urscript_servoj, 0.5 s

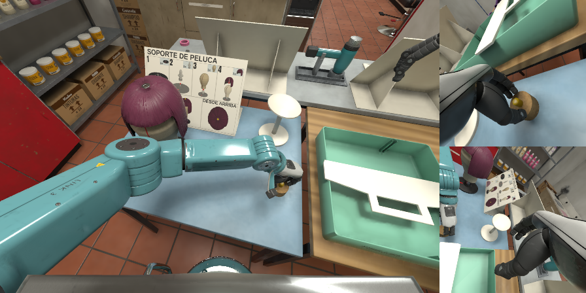R joints 103 81 -73 95 110 -79 -26, 465 -414 387, 0 1 -100, 74 67 1, 68, tips 15 5 124, 21 88 125, 4 88 125. L joints 67 -10 -94 68 57 -44 7, 397 -208 52, 0 0 -100, -24 97 0, 36, tips 15 -21 124, 21 -72 125, 4 -72 125. Torso joints 298. Base. Head 0 54. Camera 145 0 604, 59 0 -81, 0 -100 0
servoj([1.8011, 1.4110, -1.2714, 1.6500, 1.9196, -1.3768, -0.4549]) # right
rq_move(75) # right
set_thumb([0.015, 0.005, 0.124]) # right
set_index([0.021, 0.088, 0.125]) # right
set_middle([0.004, 0.088, 0.125]) # right
servoj([1.1739, -0.1693, -1.6409, 1.1818, 0.9997, -0.7656, 0.1253]) # left
rq_move(160) # left
set_thumb([0.015, -0.021, 0.124]) # left
set_index([0.021, -0.072, 0.125]) # left
set_middle([0.004, -0.072, 0.125]) # left
set_torso([0.298])
set_base([0.000, 0.000, 0.0000])
set_head([0.0024, 0.9384])

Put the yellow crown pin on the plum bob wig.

set_thumb([0.015, 0.006, 0.124]) # right
servoj([1.1704, -0.1707, -1.6424, 1.1760, 0.9970, -0.7612, 0.1236]) # left
rq_move(184) # left
set_thumb([0.015, -0.026, 0.124]) # left
set_index([0.021, -0.068, 0.125]) # left
set_middle([0.004, -0.068, 0.125]) # left
